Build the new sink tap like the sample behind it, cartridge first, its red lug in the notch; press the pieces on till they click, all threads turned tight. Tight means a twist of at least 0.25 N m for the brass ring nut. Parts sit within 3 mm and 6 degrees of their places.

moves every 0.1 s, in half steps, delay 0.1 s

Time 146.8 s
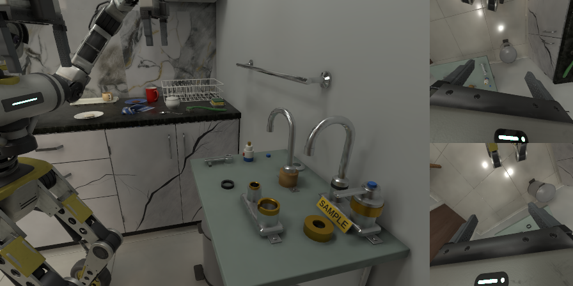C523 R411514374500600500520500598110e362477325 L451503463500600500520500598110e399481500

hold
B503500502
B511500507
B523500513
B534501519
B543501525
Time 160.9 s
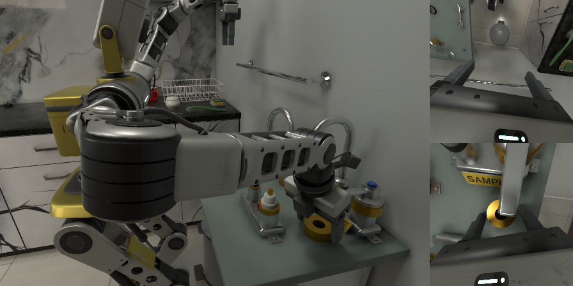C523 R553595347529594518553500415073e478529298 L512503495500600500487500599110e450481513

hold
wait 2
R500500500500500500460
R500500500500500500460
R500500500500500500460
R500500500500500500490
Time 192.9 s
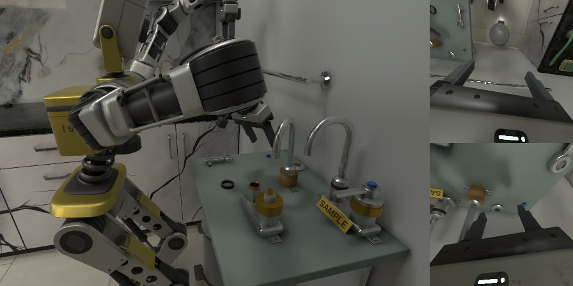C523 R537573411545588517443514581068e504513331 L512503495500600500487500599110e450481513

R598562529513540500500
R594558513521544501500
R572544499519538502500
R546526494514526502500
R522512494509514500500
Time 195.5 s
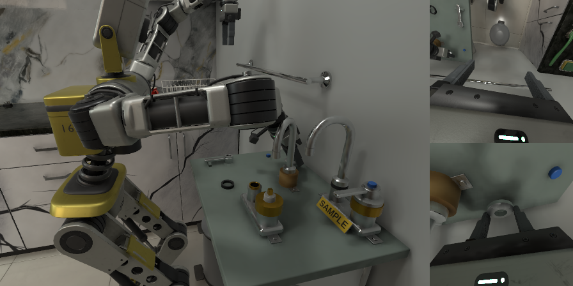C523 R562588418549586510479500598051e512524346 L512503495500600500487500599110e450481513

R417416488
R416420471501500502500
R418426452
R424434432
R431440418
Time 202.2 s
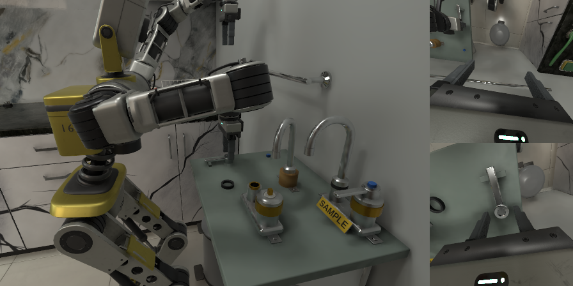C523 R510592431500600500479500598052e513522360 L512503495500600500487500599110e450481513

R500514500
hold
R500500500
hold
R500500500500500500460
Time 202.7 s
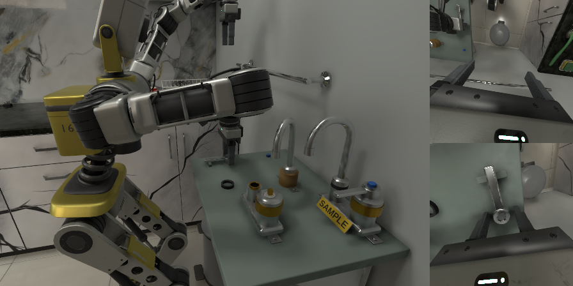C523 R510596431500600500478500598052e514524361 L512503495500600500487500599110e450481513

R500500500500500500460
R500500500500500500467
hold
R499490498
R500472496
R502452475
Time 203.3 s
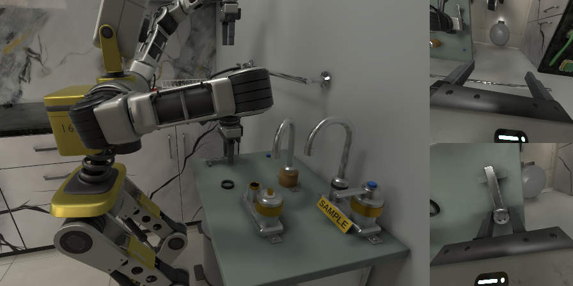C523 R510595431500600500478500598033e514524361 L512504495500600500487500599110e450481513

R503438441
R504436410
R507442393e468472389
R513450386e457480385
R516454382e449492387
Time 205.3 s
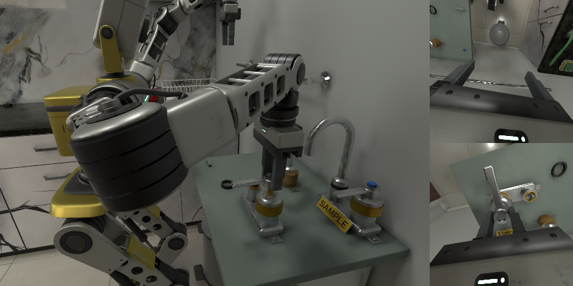C523 R526569351500600501479500598033e478526299 L512503495500600500487500599110e450481513

R498522501
R500526500
R500526500
R500524500
R500526500
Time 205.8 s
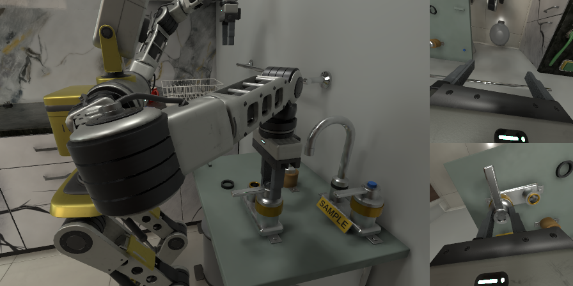C523 R526574351501600501479500598033e478527298 L512503495500600500487500599110e450481513

R500534500
R499538498
hold
R500528500
R497518499
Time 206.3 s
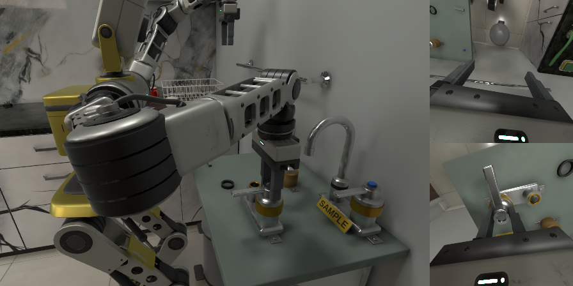C523 R526575351502600500479500598033e477527298 L511503495500600500487500599110e450481513

R497508499
R500498500
R500494500
R500492500
hold
hold
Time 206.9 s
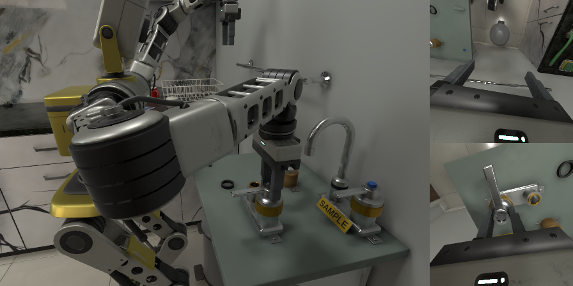C523 R526575351501600500479500598033e478527298 L512503495500600500487500599110e450481513

R500494500502500499515
hold
hold
hold
R500492500
R498476501
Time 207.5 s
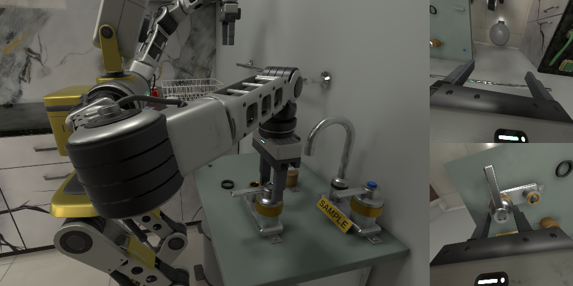C523 R526574351501600501479499598048e477527298 L512503495500600500487500599110e450481513

R496454515
R491438537499500498500e517466518
R487438566500500496500
R481458593502500495500
R485480609501500493500
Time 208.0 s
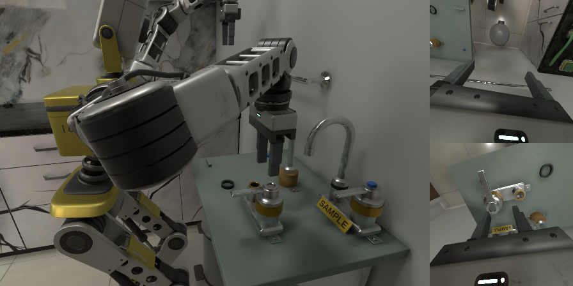C523 R524561359503600501479499598048e481521302 L512503495500600500487500599110e450481513

R492498616501500493500e557462566
R502512618503500492500e558466577
R510524617503500492500
R521536612503500492500
R532546606
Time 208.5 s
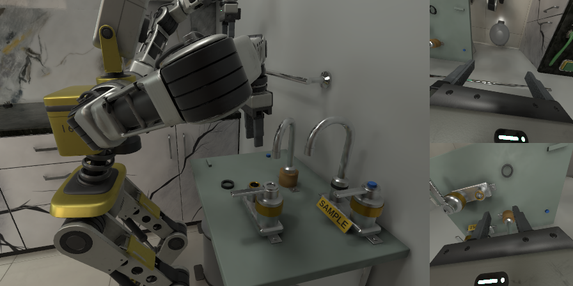C523 R524561391510600502479500598048e497512321 L512503495500600500487500599110e450481513

R540554600502500495500
R546558598502500495500e540516591
R548560594502500495500e532518593
R551562591
R551562586503500496500
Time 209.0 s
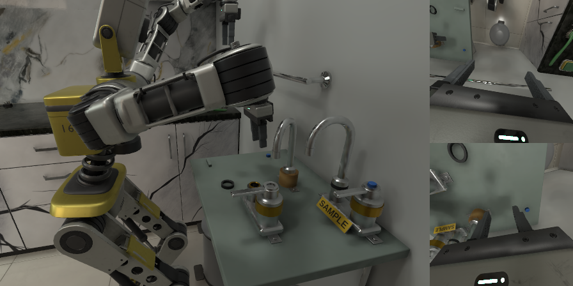C523 R534575418514599503479500598048e510515347 L512503495500600500487500599110e450481513

R550560583502500495500
R545552567
R533538547
R520522524
R510508507501498497500
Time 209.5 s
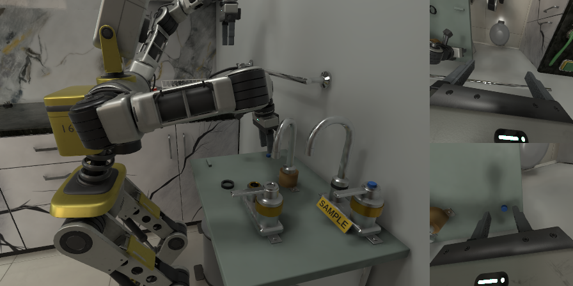C523 R545589438516599503480500598048e513525369 L512503495500600500487500599110e450481513

R504502500
hold
hold
R502510499500500500488
R504518500
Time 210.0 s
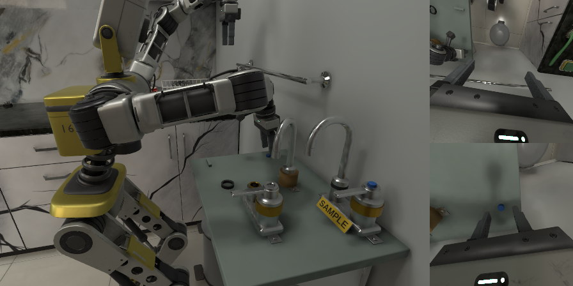C523 R547590439517598504479500598048e513526370 L512503495500600500487500599110e450481513

R505522502
R505520502
R503514501
hold
hold
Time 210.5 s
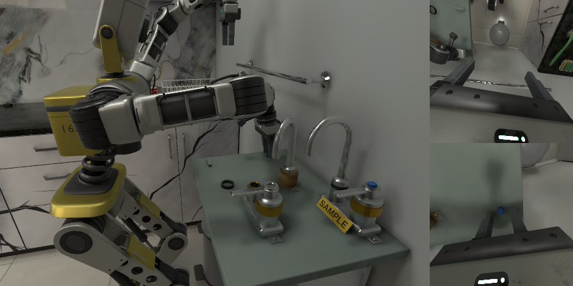C523 R548595440517598503479500598036e514528371 L512503495500600500487500599110e450481513

hold
hold
R500498500500500500464
hold
hold
hold
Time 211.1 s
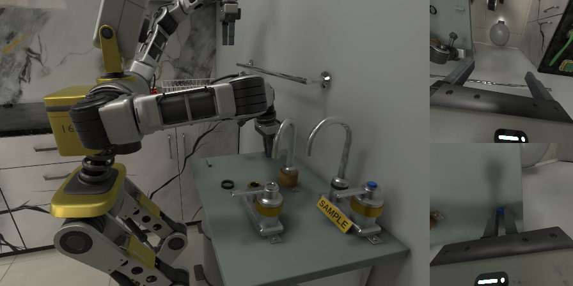C523 R548595440517598503479500598014e514528371 L512503495500600500487500599110e450481513

R499498498
R496484495
R490464489
R474446464
R460436437
R451436419
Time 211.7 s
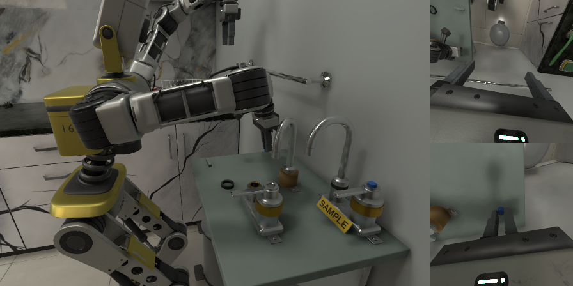C523 R544586434518598504479500598014e513524366 L512504495500600500487500599110e450481513

R446442408
R446448399
R451450395e462468394
R457456390
R464462384
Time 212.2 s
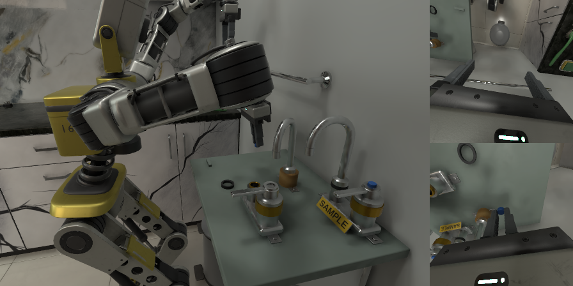C523 R530571408518598504479500598014e507513338 L512503495500600500487500599110e450481513

R470470379
R478474378
R488482375
R499492375e419534412
R511502378e421538426
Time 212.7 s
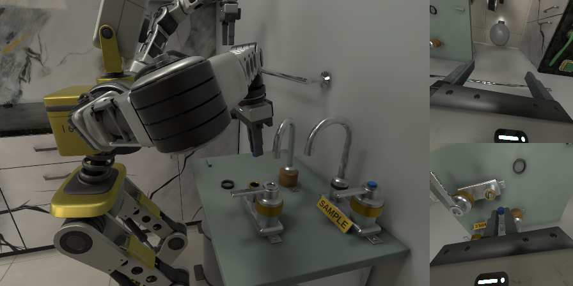C523 R523564375517598504479500598014e489517309 L512503495500600500487500599110e450481513

R517508386e432540444
R517510413
R514508445
R508504474
hold
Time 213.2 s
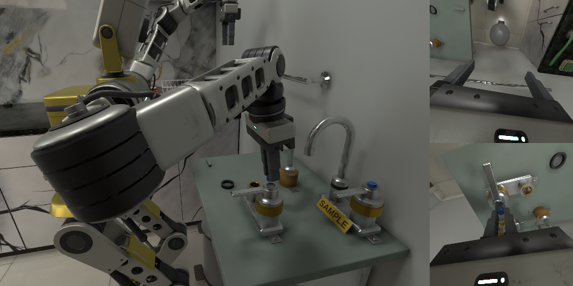C523 R527565352517598504479500598014e473526296 L512503495500600500487500599110e450481513

R500500500500502500500
R500500500
R500502500
R500510500
R500520500
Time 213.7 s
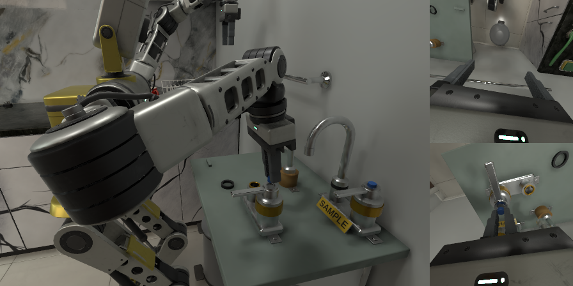C523 R527566352517598504479500598014e472526295 L512503495500600500487500599110e450481513

R500524500
R500524500
R500526500
R500532500
R500532500
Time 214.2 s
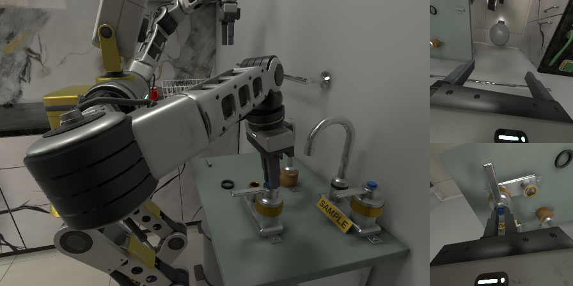C523 R527569352519598504480500598014e472528295 L512503495500600500487500599110e450481513

hold
R500524500
R500514500
R500506500
R500498500
R500496500
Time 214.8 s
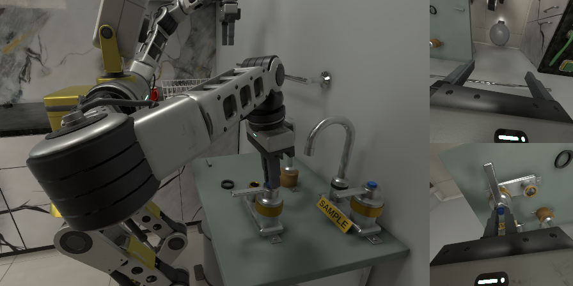C523 R527569352518598504480500598014e472528295 L512504495500600500487500599110e450481513

hold
hold
R500496500500500500540
hold
hold
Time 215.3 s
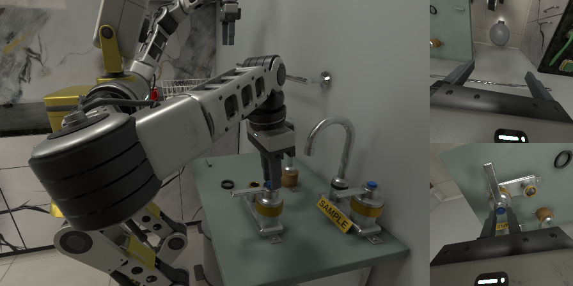C523 R527568351517598504480500598038e472528295 L512503495500600500487500599110e450481513

hold
R498492501
R496478500
R489468510499508498500
R478464528496522497500
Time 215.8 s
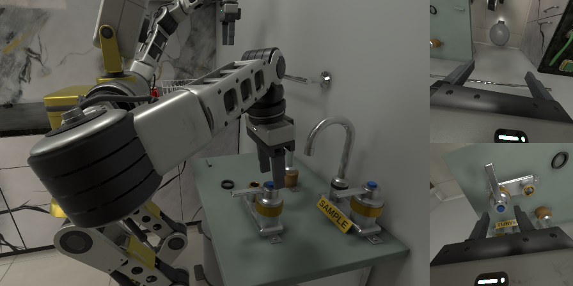C523 R526565352517598504480500598054e472527295 L512503495500600500487500599110e450481513

R467480553496538495500e529464524
R462508575495552494500e546456538
R459532587496558491500
R460548589497556488500
R462562584499552489500
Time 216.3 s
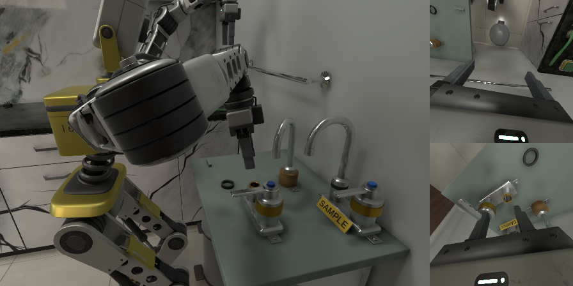C523 R517566370523597490522504597054e483518304 L512503495500600500487500599110e450481513

R466572578499546489500
R467576571499538489500e572492597
R469576565502532490500e562502599
R475564551503526492500
R483546534502518495500
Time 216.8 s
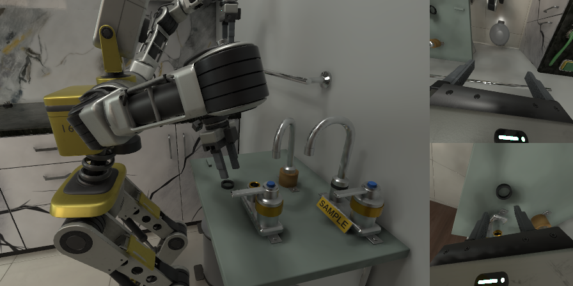C523 R508586390527594480556502583054e503514330 L512503495500600500487500599110e450481513

R491526518501510497500
R496508506502504499500
hold
R500500500
hold
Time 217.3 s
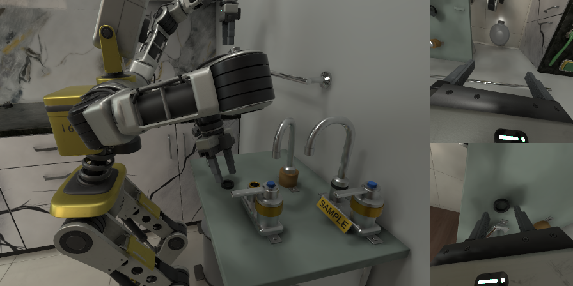C523 R506590393527594479562500579054e508516338 L512503495500600500487500599110e450481513

R502506499
R505516497
R509522496
R508524494
R506520495
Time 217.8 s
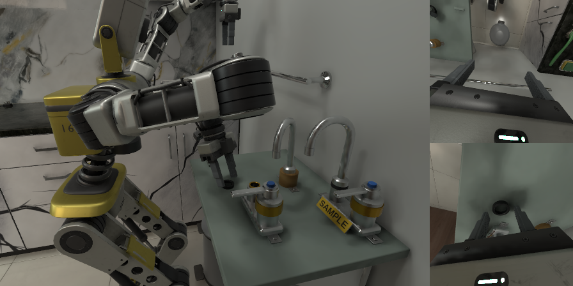C523 R508594392527594479562500579054e508518338 L512503495500600500487500599110e450481513

hold
hold
hold
hold
R500500500500500500460
R500500500500500500460
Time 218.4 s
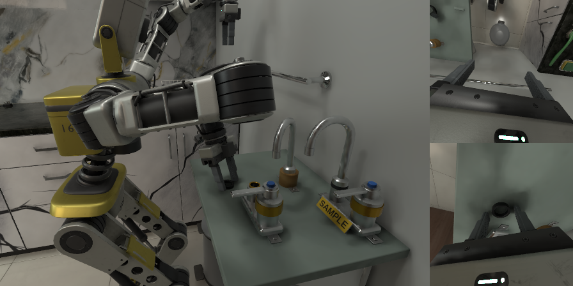C523 R508596392527594479562500579054e508520337 L512503495500600500487500599110e450481513

R500500500500500500460
R500500500500500500490
R498498501500500500490
R497486504500500500490
R495470504
R503448492
